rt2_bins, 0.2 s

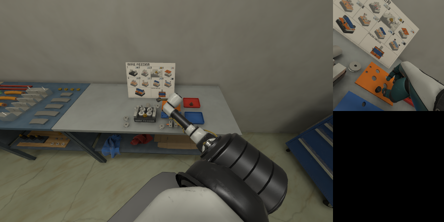R 493 -521 67, 15 -15 -98, 70 -68 21, 11, tips 15 28 124, 15 66 126, 6 44 74, -10 40 66, -22 39 59. Base. Head -43 47. Camera 51 -59 675, 50 -46 -73, -68 -74 0

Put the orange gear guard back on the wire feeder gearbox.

0 128 128 121 128 128 128 215 128 126 128 128 130 128 128 128 128 128 128 128 128 128 128 128 128 128 128 128
